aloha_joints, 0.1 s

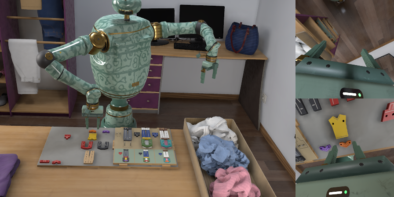R joints 46 90 -93 134 66 -65 -63, 212 -377 50, 0 -1 -100, -67 -74 0, 47. L joints 107 60 -108 105 123 -98 73, 456 326 239, 0 0 -100, 0 100 0, 110. Torso joints 382. Base. Camera 1563 -1374 1042, -62 65 -43, 71 71 6
[1.861, 1.056, -1.878, 1.825, 2.155, -1.703, 1.270, 1.00, 0.805, 1.566, -1.622, 2.331, 1.152, -1.141, -1.097, 0.43, 0.382, 0.000, 0.000, 0.000]

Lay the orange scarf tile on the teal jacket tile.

[1.862, 1.057, -1.879, 1.828, 2.154, -1.704, 1.271, 1.00, 0.795, 1.552, -1.629, 2.314, 1.133, -1.129, -1.093, 0.43, 0.382, 0.000, 0.000, 0.000]
